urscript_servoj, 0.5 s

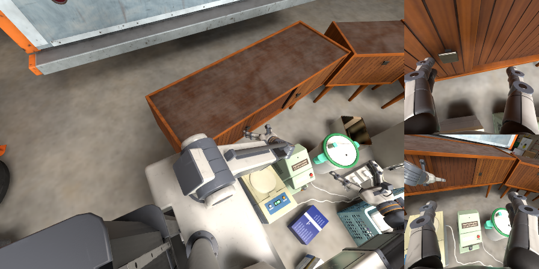R joints 7 72 120 73 -75 -27, 627 -17 633, 27 90 -35, 95 -21 21, 126, tips 0 -75 146, 12 74 147, -12 74 147. L joints 1 54 86 119 66 28, 476 371 442, 6 80 -59, 100 -7 0, 126, tips 0 75 145, 12 -74 147, -12 -74 147. Torso joints 374. Camera -13 58 1325, 19 42 -89, 91 -41 0
servoj([0.1275, 1.2617, 0.120, 1.2720, -1.3110, -0.4706]) # right
rq_move(0) # right
set_thumb([0.000, -0.075, 0.146]) # right
set_index([0.012, 0.074, 0.147]) # right
set_middle([-0.012, 0.074, 0.147]) # right
servoj([0.0117, 0.9450, 0.086, 2.0692, 1.1555, 0.4920]) # left
rq_move(0) # left
set_thumb([0.000, 0.075, 0.145]) # left
set_index([0.012, -0.074, 0.147]) # left
set_middle([-0.012, -0.074, 0.147]) # left
set_torso([0.374])

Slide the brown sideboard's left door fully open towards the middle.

servoj([0.0257, 0.9600, 0.103, 2.0584, 1.1340, 0.4599]) # left
